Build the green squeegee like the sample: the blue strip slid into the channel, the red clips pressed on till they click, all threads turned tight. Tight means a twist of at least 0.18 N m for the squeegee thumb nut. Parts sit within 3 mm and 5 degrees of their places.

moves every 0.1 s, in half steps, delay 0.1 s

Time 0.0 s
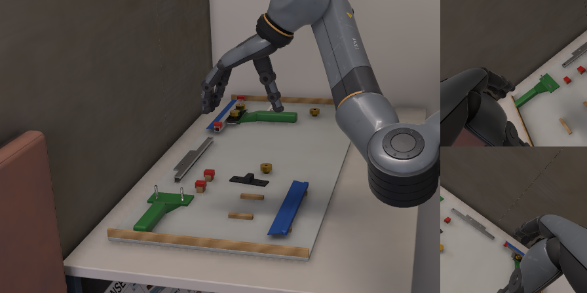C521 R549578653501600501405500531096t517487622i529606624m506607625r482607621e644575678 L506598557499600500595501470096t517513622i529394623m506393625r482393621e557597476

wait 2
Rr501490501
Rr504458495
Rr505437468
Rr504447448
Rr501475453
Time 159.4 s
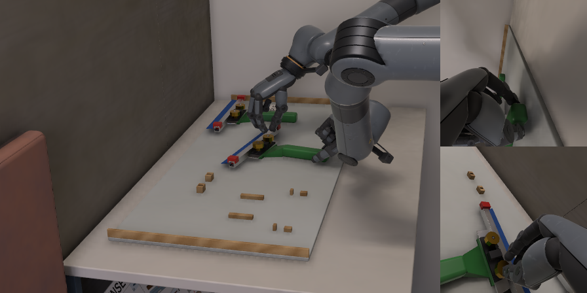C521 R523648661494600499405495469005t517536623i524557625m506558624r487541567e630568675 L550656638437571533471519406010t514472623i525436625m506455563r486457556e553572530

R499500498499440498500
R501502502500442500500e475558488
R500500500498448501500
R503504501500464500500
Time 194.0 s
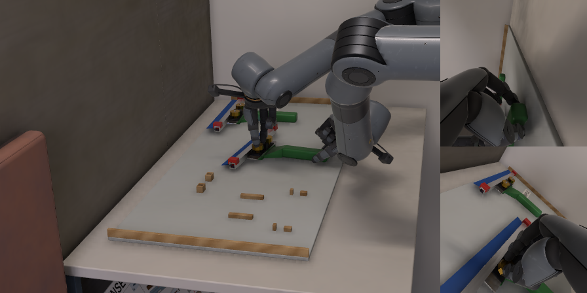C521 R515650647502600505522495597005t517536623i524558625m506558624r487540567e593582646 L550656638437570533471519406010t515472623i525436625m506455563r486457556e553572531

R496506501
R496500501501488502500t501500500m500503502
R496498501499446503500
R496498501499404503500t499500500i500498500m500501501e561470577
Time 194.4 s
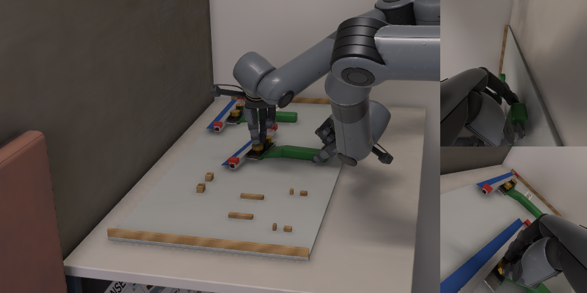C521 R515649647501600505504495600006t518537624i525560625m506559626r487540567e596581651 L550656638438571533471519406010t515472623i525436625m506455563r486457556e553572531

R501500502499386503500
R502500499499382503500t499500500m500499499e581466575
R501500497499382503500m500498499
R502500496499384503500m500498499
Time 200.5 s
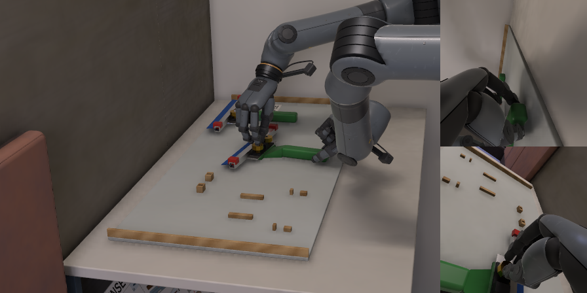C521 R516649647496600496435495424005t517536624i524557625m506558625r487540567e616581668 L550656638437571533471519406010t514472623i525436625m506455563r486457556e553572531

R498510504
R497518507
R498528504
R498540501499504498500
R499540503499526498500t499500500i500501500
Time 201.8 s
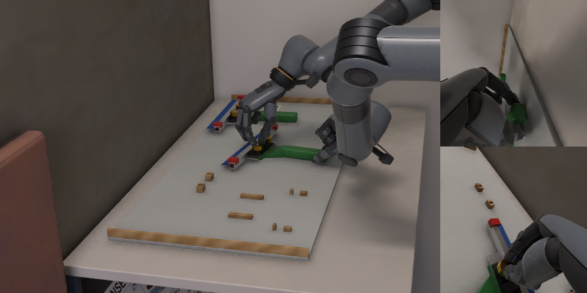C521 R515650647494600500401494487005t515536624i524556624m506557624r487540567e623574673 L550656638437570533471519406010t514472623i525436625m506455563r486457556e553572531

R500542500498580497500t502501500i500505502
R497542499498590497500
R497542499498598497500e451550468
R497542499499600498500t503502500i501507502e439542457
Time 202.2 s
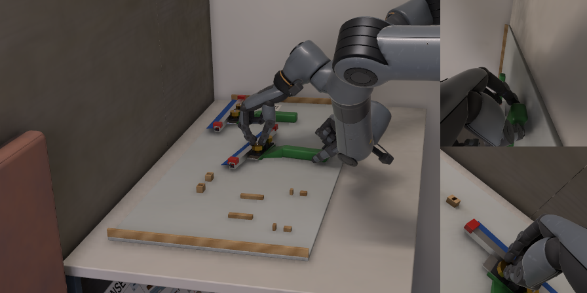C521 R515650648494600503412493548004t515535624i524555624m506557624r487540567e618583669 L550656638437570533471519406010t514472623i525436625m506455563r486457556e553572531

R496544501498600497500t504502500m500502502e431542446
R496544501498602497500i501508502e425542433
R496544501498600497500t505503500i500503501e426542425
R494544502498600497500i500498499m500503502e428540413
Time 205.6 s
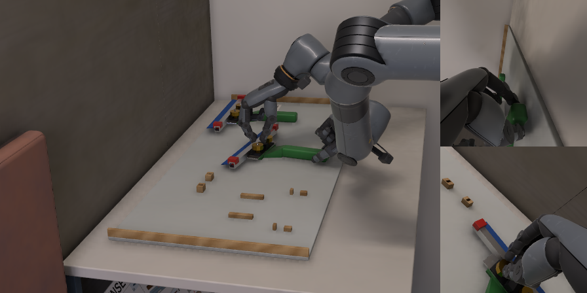C521 R516648647495600500400495498005t517536624i524558625m506558625r487540567e625574673 L550656638437570533471518406010t514472623i525436625m506455563r486457556e553572531

R498498504500446500500
R498500504501448502500
R498500501501448502500
R499502498500446500500e484544491
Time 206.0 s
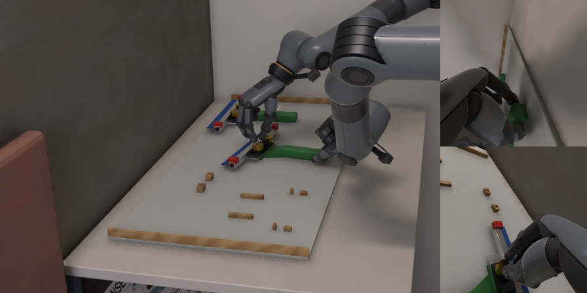C521 R515648648494600499407494463005t517536624i524558625m506558625r487540567e623570672 L550656638437571533471519406010t514472623i525436625m506455563r486457556e553572531

R499502498500446500500e483562490
R501502502500450500500
R501502502500460500500
R500502500500478500500
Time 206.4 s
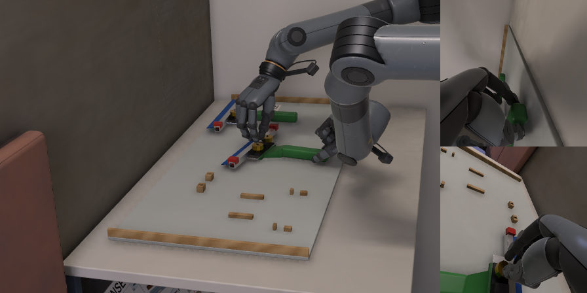C521 R516648648495600496429494430005t517536624i524558625m506558625r487540567e619580670 L550656638437571533471518406010t514473623i525436625m506455563r486457556e553572531

hold
hold
R497514502
R497526502501502497500
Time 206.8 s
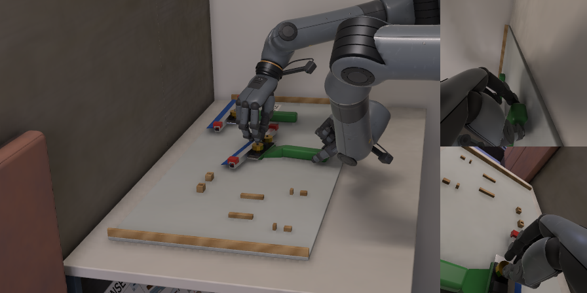C521 R516648648496600496436494423005t517536624i524558625m506558625r487540567e617582669 L550656638437570533471519406010t514472623i525436625m506455563r486457556e553572531

R498532501
R499532503500506500500
R499536503499528498500t499500499
R499536503499550496500e527478518
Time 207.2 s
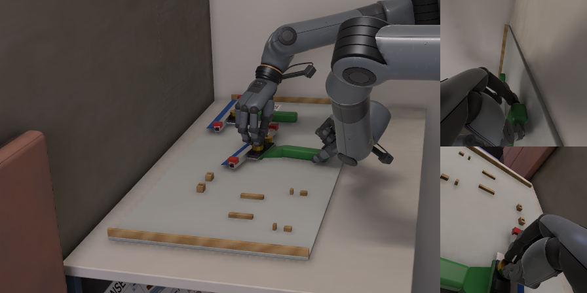C521 R515650648495600496432494427005t517536624i524557625m506558624r487540567e618582669 L550656638437570533471518406010t514472623i525436625m506455563r486457556e553572531

R499536503499560496500
R501536504501560497500t500502500
R502536503499556498500t500501500
R502536503498550497500t501505499i500499500m500499500r500500499e508500504
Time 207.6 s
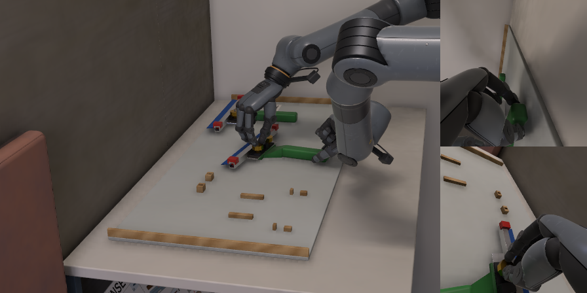C521 R515650648494600499407494463006t517534623i524556624m506557624r487540567e623575672 L550656638437570533471519406010t514472623i525436625m506455563r486457556e553572531

R501536502498552497500t501508498i500498499m500497499r500500497e504518502
R501538502498564497500t502511497i500497499m500496499
R501536502498574497500r500500497
R499536503498584497500m500498499r500500497
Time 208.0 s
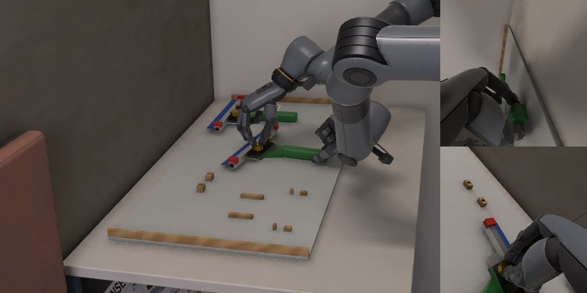C521 R515650647494600500400494506003t514535623i524555624m506554623r487540564e624579673 L550656638437570533471519406010t514472623i525436625m506455563r486457556e553572531

R497536502499594498500r500500497
R498536504501600497500e449544465
R498536504498602497500t506508498m500501500r500500497e437538454
R497536502498600497500i500501501e429538442
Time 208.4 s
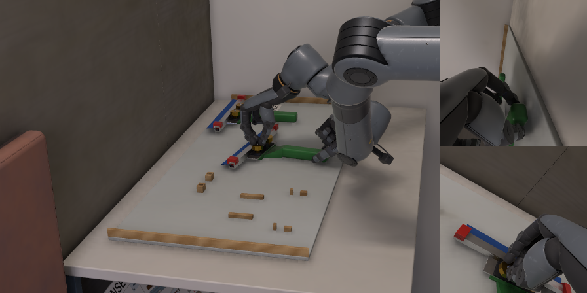C521 R515650647495600504428494569000t511536622i524552623m506553622r487540561e614587666 L550656638437570533471519406010t514472623i525436625m506455563r486457556e553572531

R497536502499600496500t507506499r500501497e425538430
R495536503499602496500t508507499e427538419
R495536503501602497500t509508499r500501498e430534410
R496534501501578497500r500501499
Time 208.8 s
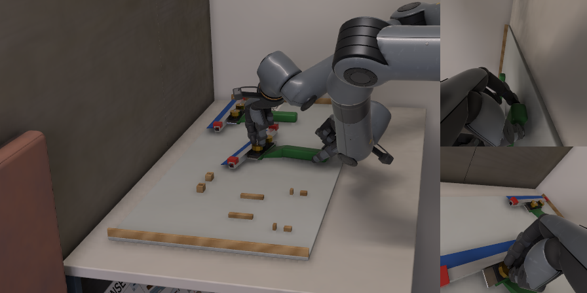C521 R515651648499600505495495600000t506537621i524548621m506554622r487541558e599592650 L550656638437570533471519406010t514472623i525436625m506455563r486457556e553572531

R497534499499538498500t511506499r500501499
R496534501500512500500t511504500m500500501r500501499
Rt511502501i501508503m500501502r500501500
Rt511501501r500500501
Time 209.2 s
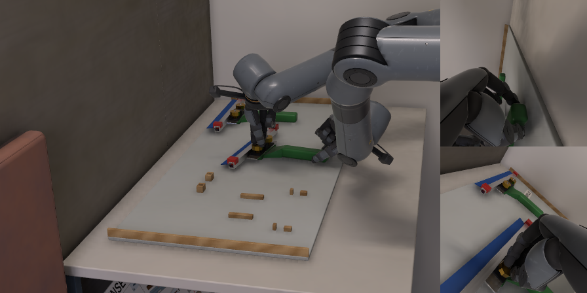C521 R515651648501600506521494598000t506539621i524547621m506554621r486542557e595593645 L550656638437570533471519406010t514473623i525436625m506455563r486457556e553572530

R496528501497494499500t509501501m500502502r500499502
R496516501497484499500t509499501i501510503m500503502r500499504
R497502502500480500500t509497502i501511504m500505503r500499505
R495486503500480500500t508496502i501510503r500499506
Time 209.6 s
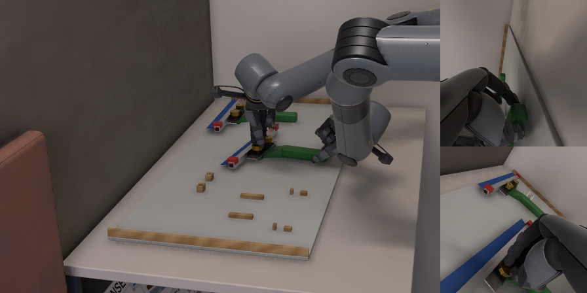C521 R515650647501600505513495599000t510538622i524551622m506555622r487542559e597593649 L550656638437570533471519406010t514473623i525436625m506455563r486457556e553572530

R496480505500486500500t506496502i501508503m500504502r500499505
Rt503498501i500503501r500499504
R500498500498498501500i500501500
hold
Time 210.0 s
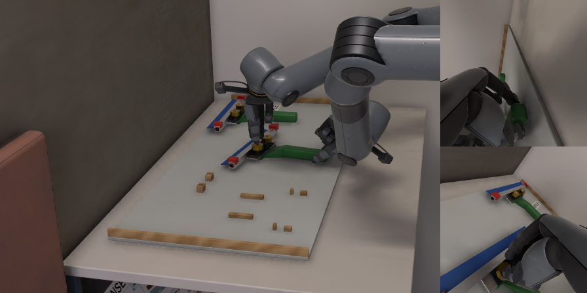C521 R515647648500600506505494600010t517534624i525561625m506560625r487540566e599591651 L550656638437571533471518406010t514473623i525436625m506455563r486457556e553572530

R498502501500500500500i500499500r500500501
R499502503500486500500t500504499i500498499m500498499
R501500502500460500500t500508498i500496499m500496499r500500499
R501502502501438502500t500503499i500499499m500499499r500501500e542482551
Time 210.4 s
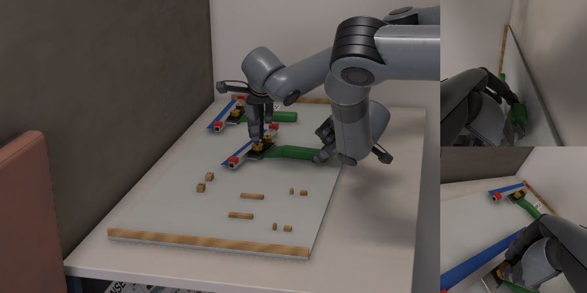C521 R514647648500600505495495600007t517535624i525559624m506559624r487540567e602591655 L550656638437571533471519406010t514472623i525436625m506455563r486457556e553572531

R501502502501422502500t500504499i500498500m500498499r500500499
R501500502500412500500t500497501i500500501m500501501r500500501
R503502501498408501500i500500501e570474556
R503502501498410501500
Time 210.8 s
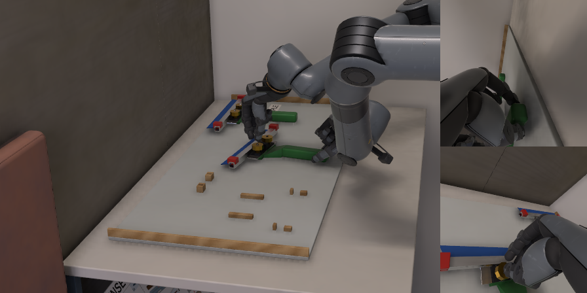C521 R515647648497600505439494579003t517538623i524557625m506557624r487540566e615585667 L550656638437571533471519406010t514473623i525436625m506455563r486457556e553572531

R501500502498410501500
R501502502498410501500e548470528
R501502502498410501500
R499500503498418501500
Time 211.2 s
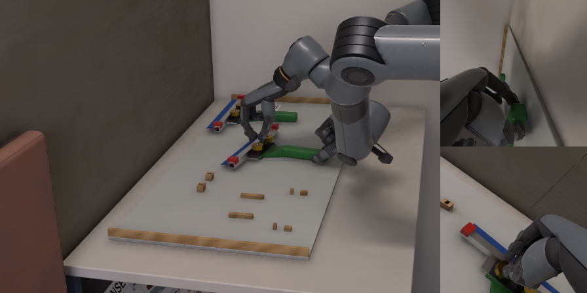C521 R516648648496600501402495522005t517536624i524557625m506558625r487540567e625579673 L550656638437571533471518406010t514473623i525436625m506455563r486457556e553572531

R498500504499432503500e497456502
R498500504498442501500
R498500504500446500500
R498500501500444500500e485514493
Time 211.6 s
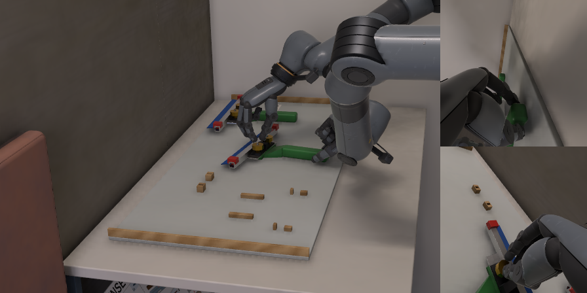C521 R516648648495600498404495471005t517536624i524557625m506558625r487540567e623572673 L550656638437571533471519406010t514472623i525436625m506455563r486457556e553572531

R498500501500444500500e487544492
R500502500498444501500e485556489
R500502500498448501500
R500502500500456500500
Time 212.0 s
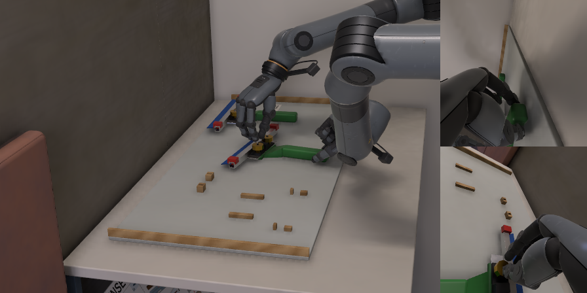C521 R516648648496600496424494435005t517536624i524557625m506558625r487540567e619581670 L550656638437570533471519406010t514473623i525436625m506455563r486457556e553572531

R498500501500476500500
R500502500500492500500 Lt508472490
hold
hold
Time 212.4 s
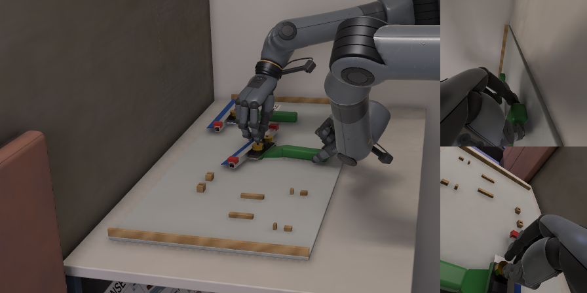C521 R516648648496600495436494424005t517536624i524558625m506558625r487540567e617583669 L550656638437571533471519406010t514473623i525436625m506455563r486457556e553572531

R498516504502500499500
R498532504
R498538501
R499538503502506499500
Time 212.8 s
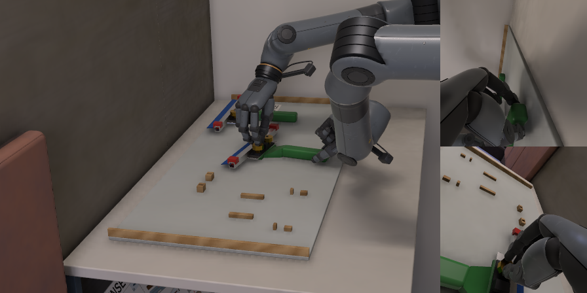C521 R516650648496600495436494424005t517536624i524557625m506557624r487540567e616584668 L550656638437570533471518406010t515473623i525436625m506455563r486457556e553572531

R499542503503530498500t499500500i500501500
R498542504502554496500e534482521
R501542504499564496500t500501500i500503501e528470520
R502542506498564497500t501501500e522482514
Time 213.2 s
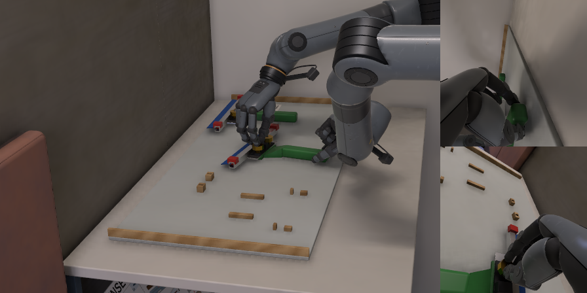C521 R515651648495600498417495444004t515535623i524555624m506557624r487540567e621579671 L550656638437570533471518406010t514473623i525436625m506455563r486457556e553572531

R502542503498560497500t502501500i500505502e521512510
R503542501498560497500t503501500e522552504
R503542501497572495500t505501500i501507502m500501501e519580496
R503542501497584495500i501508502
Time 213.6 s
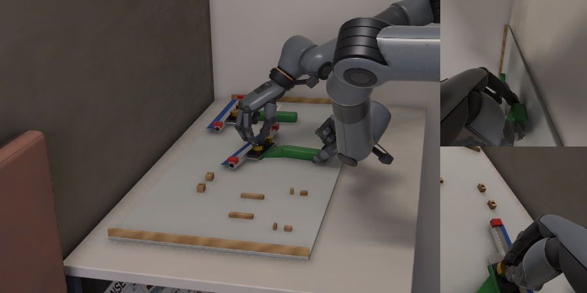C521 R515651648494600500402494480004t511535623i524553623m506558624r487540567e625581673 L550656638437570533471518406010t514473623i525436625m506455563r486457556e553572531

R503542501498590497500t507503500i501509502
R499542498498594497500t509502501i501510503m500499500
R498540497498594497500t511502502i501510504
R499540496498588497500t513501502i501512505e445540455
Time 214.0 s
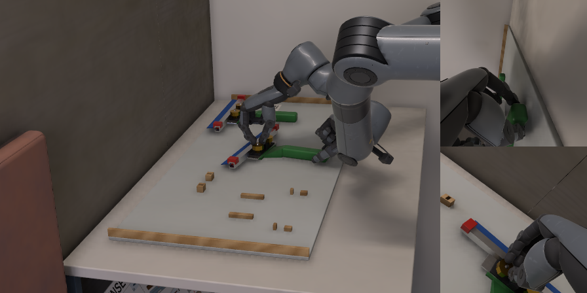C521 R515651649494600503415493552001t507537622i524552622m506558625r487540567e621596668 L550656638437570533471518406010t514473623i525436625m506455563r486457556e553572531

R498540494499556496500t515500502i501514505
Rt516499502i501515505
R496540491t517499501i501517505
Rt515497501i501507502
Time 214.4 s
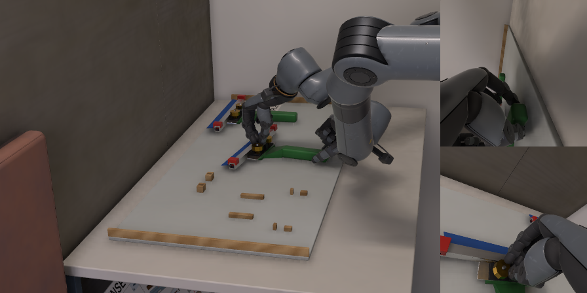C521 R516651649496600505436493577004t511540623i525563626m506557625r487540567e616598664 L550656638437570533471518406010t515473623i525436625m506455563r486457556e553572531

R493534493497498499500t517494501i500496499m500501500 L500510500
R492522491497488499500t516493502i499493498m500502500
R493508493499478498500t514493502
R494490495499478498500t510494502
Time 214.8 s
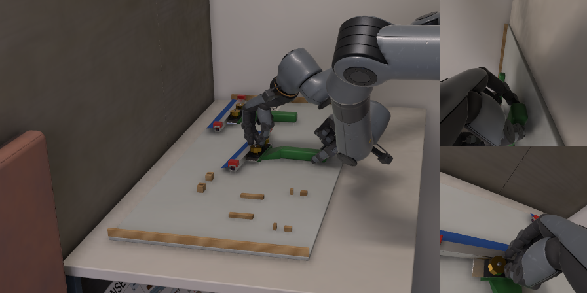C521 R516651648497600505431494572007t520537623i525561626m506558625r487540567e618597665 L549656638437570533472518406010t515473623i525436625m506455563r486457556e553572531

R495478496498482501500t507495501i500499499 L506510501
R496476498499490503500t505495501
Rt500498500
R499500503t492502499 L504510499
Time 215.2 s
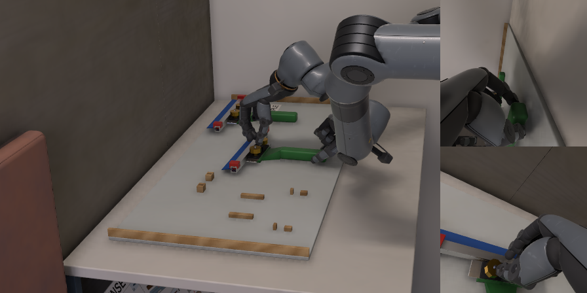C521 R515648647496600504424495564012t527531624i525559624m506559625r487540567e619595667 L549656638437570532472518406010t515472623i525436625m506455563r486457556e553571531

R501502504t491503499 L504510499
Rt493503499
R501496502t496498500i500503500m500504500
R503476505t498492500i501509500m500509500
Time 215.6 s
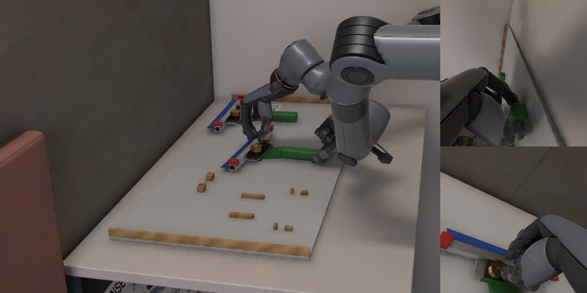C521 R515648648496600504424495565009t518534624i525560624m506559625r487540567e620595667 L549656638437570533471518406010t515473623i525436625m506455563r486457556e553572531

R510456515500498500500t499486500i501514500m500514500
R534454542499494498500t500487500i501513500m500512500
R558460570498490497500e576456543 L502508499
R571464585498488497500e590446542 L500502500495500493500
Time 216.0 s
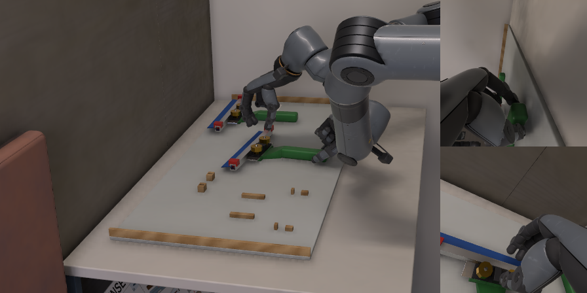C521 R521639654497600503422496562036t517521624i526573624m506573625r487540567e629588673 L550656638437570533471518406010t515473623i525436625m506455563r486457556e553572531

R573466588498486497500t500499500e594438535 L498490501492500488500
R573466585498486497500 L494474502490500482500t506472490
R572466584499488498500 L489460502490500475500t505475492i498526489
R573464585499488498500 L486450505488500472500t504479493i498522491
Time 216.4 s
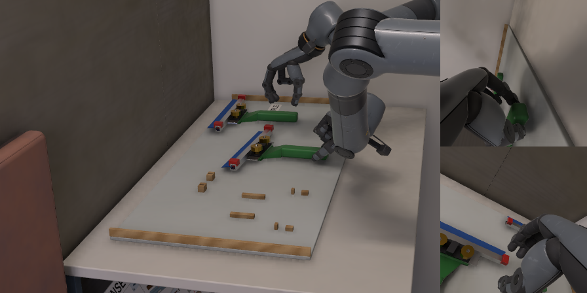C521 R535632671498600502417498555040t517518624i526575624m506575625r487540567e645578679 L549654638443577530473516405010t515473623i525436625m506455563r486457556e553567530

R570468580498488497500 L483448507486500469500t504480494i498521492
R557474565498492497500 L478448510486500466500t505484496i499517494
R540482548499494498500 L474450511487500467500t505485497i499515495
R519492524 L474456511487500470500t504482495i498518493
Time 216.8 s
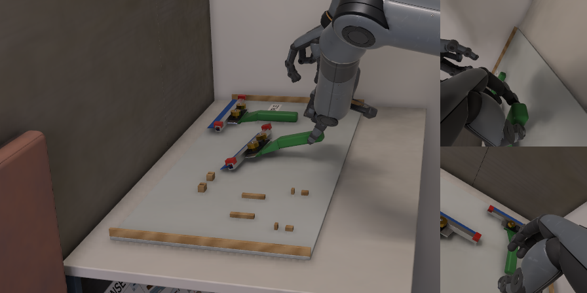C521 R551625690500600500412500548040t517518624i526575624m506575625r487540567e663562677 L546642640466592520476513404011t515473623i525436625m506455563r486457556e556552532

R503496508 L475462510489500474500t504479494i498521492
L481474508492500481500t504476492i498523490
L489484505495500489500t505473491i498526489
L498498501499500498500t506471489i498528487
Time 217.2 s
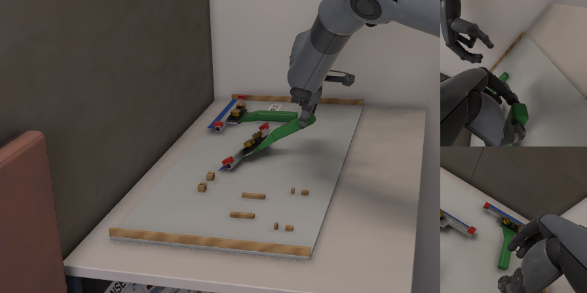C521 R552624692500600500412500547040t517518624i526575624m506575625r487540567e664562677 L542635641483598513478509403011t515473623i525436625m506455563r486457556e561547537

R502500499 L508510497503500508500
L518526490507500517500
L522534490511500524500t506472490
L525542487512500528500
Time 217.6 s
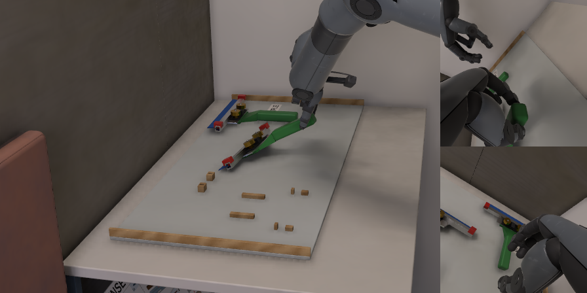C521 R552624692500600500412500547040t517518624i526575624m506575625r487540567e664561677 L543638640475595516478510403010t514473623i525436625m506455563r486457556e557550533

L525548487513502533500
L523550491513502533500e480560485
L522550492514500531500e487566495
L517546493512500528500e491558494
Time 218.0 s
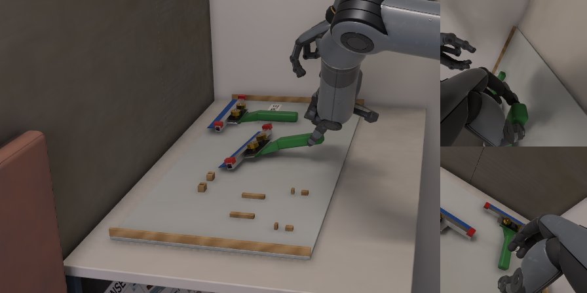C521 R552624692500600500412500547040t517518624i526575624m506575625r487540567e664561677 L547647639455586524475514404010t514473623i525436625m506455563r486457556e553560530

L511540495510502525500e494552499
L508530497508502519500e501536504
L506522498505500514500e502528503
L503514498503500508500e501518504
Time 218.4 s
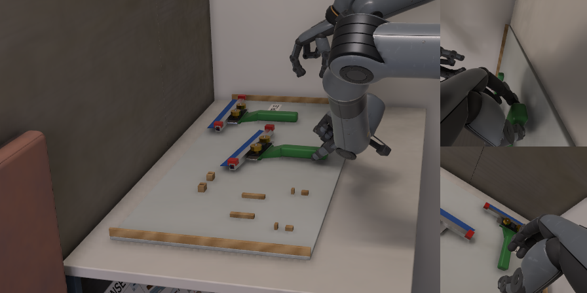C521 R552624692500600500412500547040t517518624i526575624m506575625r487540567e664561677 L549656638439573532472517406010t514473623i525436625m506455563r486457556e552573529

L503510498e500510500
L502510499e501502502
Le501500502
hold
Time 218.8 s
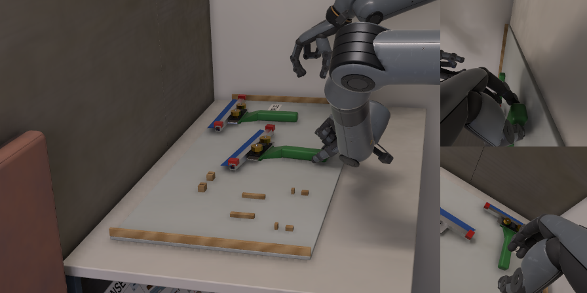C521 R552624691500600500412500547040t517518624i526575624m506575625r487540567e664561677 L550656638437571533471519406010t514473623i525437625m506455563r486457556e552574529

hold
hold
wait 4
L498500501500500500500
hold
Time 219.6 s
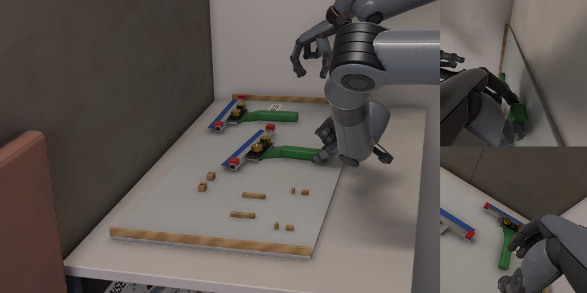C521 R552624691500600500412500547040t517518624i526575624m506575625r487540567e664561677 L550656638437571533471519406010t514473623i525436625m506455563r486457556e552574529

hold
L500500500
hold
Lt504480494i498520493
Lt501494499i499506499
Lt500501500i500499500
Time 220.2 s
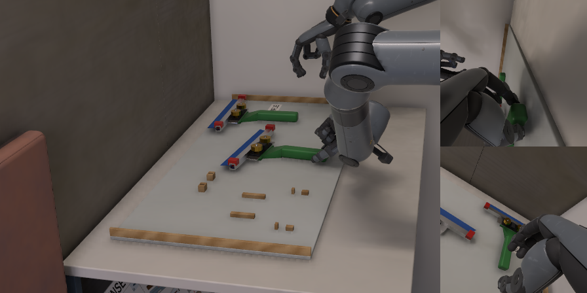C521 R552624692500600500412500547040t517518624i526575624m506575625r487540567e664561677 L550656638437571533471519406011t514473623i525436625m506455563r486457556e552574529

Lt500501500i500499500
Lt500501500i500498500
Lt500502500i500498500
Lt501505500i501494500m500501502r500501502
Lt502511500i501487499m500500506r500502506
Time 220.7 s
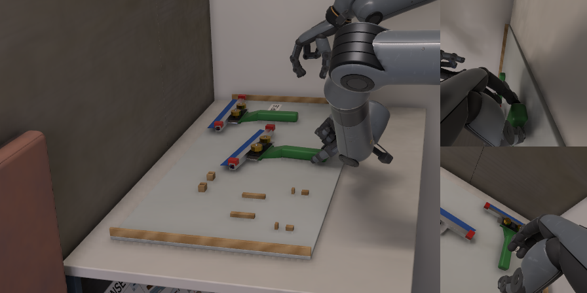C521 R552624692500600500412500547040t517518624i526575624m506575625r487540567e664561677 L550656638437571533471519406015t514476623i525433625m506455563r486457556e552574529

Lt503509500i501489499m500499507r500503507
Lt503508500i500494499m500500506r500502507
R499500498 Lt504506500i500499500m500500505r500501505
Lm500501504
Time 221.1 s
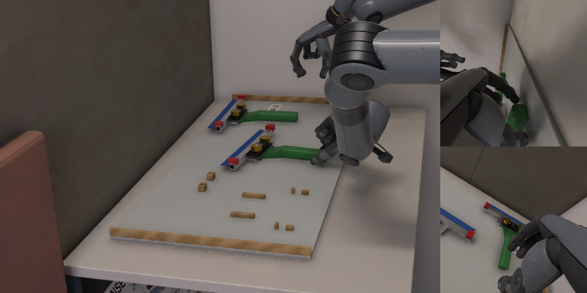C521 R552624692500600500412500547040t517518624i526575624m506575625r487540567e664561677 L550655638437570533471519406028t515484623i526422624m506455570r487460564e552573529

L501500497t504504501m500501504r500500502
L501482497497500499500t504504501
L499462496496498498500t504503501m500500501
L499442491498494494500t501499500
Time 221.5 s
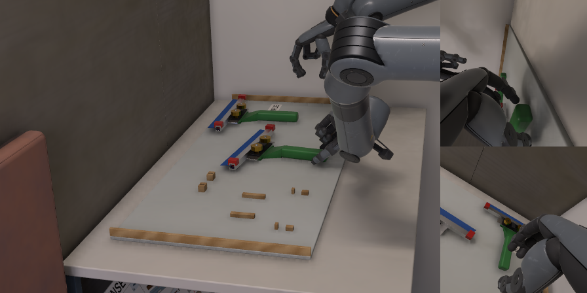C521 R552624691500600500412500547040t517518624i526575624m506575625r487540567e664561677 L550651638438571532472517406032t519488624i526422625m506457575r487460566e552569529

L499434481499486488500t498497500e503432491
L498434465497470475500e508416487
L498436451495456465500
L497438443493452461500
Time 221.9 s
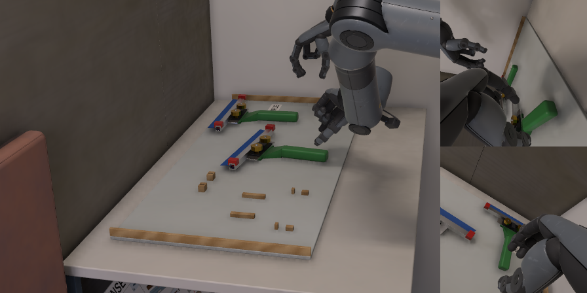C521 R552624691500600500412500547040t517518624i526575624m506575625r487540567e664561677 L550637630446582518495519402029t517485624i526422625m506456575r487460566e553552525

L497440446493454461500t500499500
L495450455496462469500
L497466468497472478500e519450482
L499484484496486488500
